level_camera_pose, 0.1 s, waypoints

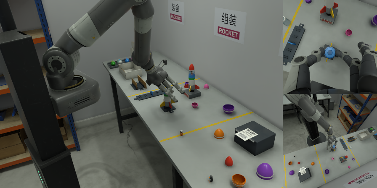R 80 621 1230, 41 86 29, 60 -2 -80, 30, tips 0 -28 174, 30 95 176, 0 25 177, -30 95 176. Camera 742, -4 46 89, 100 10 0
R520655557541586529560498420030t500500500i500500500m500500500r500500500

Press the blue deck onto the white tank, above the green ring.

R520655557541587528559498419016t500530487i500501500m500454476
